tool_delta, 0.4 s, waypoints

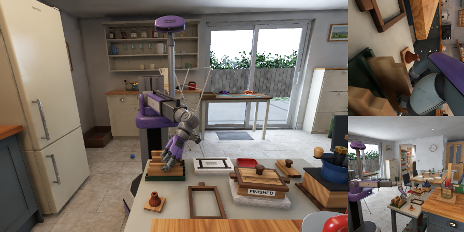R -45 402 621, -62 79 1, -2 0 -100, 8, tips 15 36 122, 23 58 122, 7 58 123, -8 30 74, -17 31 66. Base. Camera 458, -1 28 96, 100 2 0

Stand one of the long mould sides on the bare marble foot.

R491500488500500500492t501512496i499495499m499493497r500498494l501499494 B500500500
